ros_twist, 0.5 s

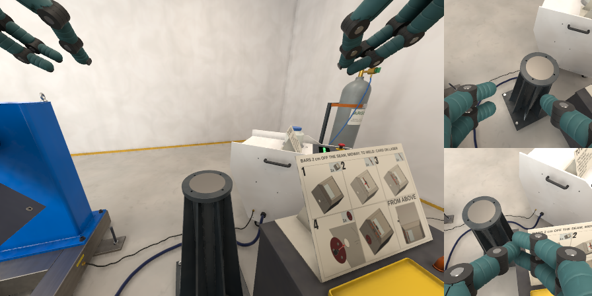R 447 -191 1114, 69 13 -71, 18 -98 0, 0, tips 0 -6 144, 12 2 146, -12 2 146. L 457 240 1120, 70 -15 -70, -21 -98 0, 46, tips 0 32 145, 12 -31 147, -12 -31 146. Base. Head 0 20. Camera 201 0 1065, 94 0 -34, 0 -100 0

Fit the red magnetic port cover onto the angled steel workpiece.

right_twist: {linear: {x: 0.000, y: 0.000, z: 0.000}, angular: {x: 0.00, y: 0.00, z: 0.00}}
right_gripper: {position: 0.000}
right_thumb: {thumb_x: 0.000, thumb_y: 0.000, thumb_z: 0.000}
right_index: {index_x: 0.000, index_y: 0.000, index_z: 0.000}
right_middle: {middle_x: 0.000, middle_y: 0.000, middle_z: 0.000}
left_twist: {linear: {x: 0.000, y: 0.000, z: 0.000}, angular: {x: 0.00, y: 0.00, z: 0.00}}
left_gripper: {position: 0.046}
left_thumb: {thumb_x: 0.000, thumb_y: 0.000, thumb_z: 0.000}
left_index: {index_x: 0.000, index_y: 0.000, index_z: 0.000}
left_middle: {middle_x: 0.000, middle_y: 0.000, middle_z: 0.000}
cmd_vel: {linear: {x: -0.068, y: -0.017}, angular: {z: -0.586}}
head: {pan: 0.00, tilt: 0.00}
